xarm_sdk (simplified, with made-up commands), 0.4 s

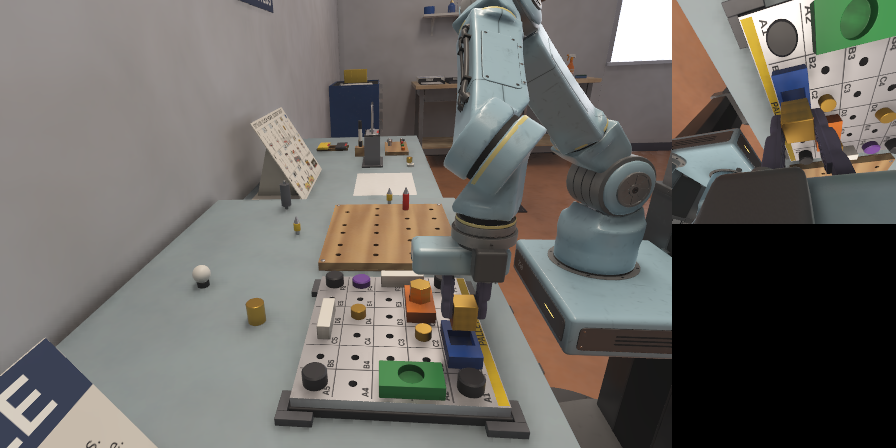R 383 389 70, 1 0 -100, 100 1 1, 27. Base. Camera 489 820 359, 13 -92 -38, -99 -12 -5
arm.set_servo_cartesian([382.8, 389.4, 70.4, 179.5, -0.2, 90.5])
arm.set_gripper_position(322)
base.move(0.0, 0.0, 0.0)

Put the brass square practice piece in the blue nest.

arm.set_servo_cartesian([383.4, 388.9, 64.4, 179.5, -0.1, 90.5])
arm.set_gripper_position(222)
base.move(0.0, -0.1, 0.0)
